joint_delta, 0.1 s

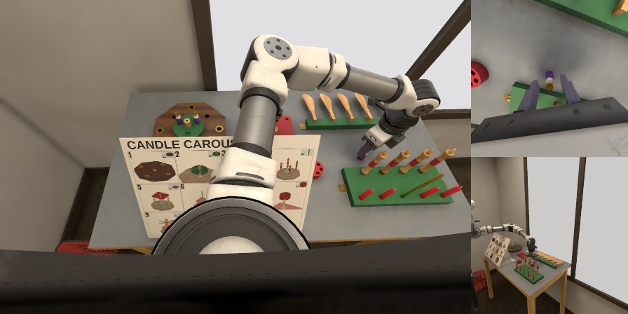R joints 7 93 105 90 88 75 -126, 595 -426 53, 1 0 -100, 50 -87 1, 42. Torso joints 658. Base. Head -2 60. Camera 237 -2 652, 50 -2 -87, -3 -100 0

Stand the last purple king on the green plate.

R505480517490517483500500 B500500500
